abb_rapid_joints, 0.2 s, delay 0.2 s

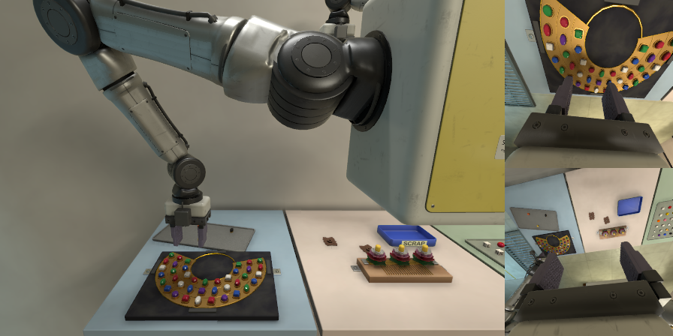R joints 124 4 -99 67 124 -97 63, 525 46 569, 0 0 -100, 0 -100 0, 94. L joints -32 115 -27 132 56 -32 56, 237 455 127, 0 0 -100, -11 -99 0, 50. Torso joints 420. Camera -340 317 456, 97 -2 -25, -2 -100 1
T_ROB_R: MoveAbsJ [123.9,3.6,-99.3,66.9,123.7,-97.3,62.7], vmax, fine, tool0;
T_ROB_R: g_MoveTo 94.0;
T_ROB_L: MoveAbsJ [-31.9,114.9,-27.5,132.0,56.4,-31.6,56.2], vmax, fine, tool0;
T_ROB_L: g_MoveTo 49.7;
Set_torso [420.3];

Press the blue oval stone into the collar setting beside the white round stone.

T_ROB_R: MoveAbsJ [123.9,3.7,-99.3,66.9,123.7,-97.3,62.7], vmax, fine, tool0;
T_ROB_L: MoveAbsJ [-31.6,122.6,-28.9,129.7,66.4,-24.1,49.8], vmax, fine, tool0;
T_ROB_L: g_MoveTo 59.7;
